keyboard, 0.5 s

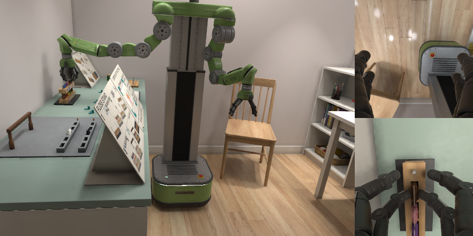R -697 380 1748, -5 98 21, 99 2 14, 40, tips 18 -28 147, 18 28 147, -18 12 147, -18 -12 148. L 428 479 1528, 0 100 0, -99 0 -12, 126, tips 18 74 147, 18 -74 147, -18 -74 147, -18 74 147. Base. Camera 502, 2 33 94, 100 -6 0

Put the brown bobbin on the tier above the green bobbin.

R> z10 thumb 0 -4 0 index 0 5 0 middle 0 17 1 ring 0 -16 1
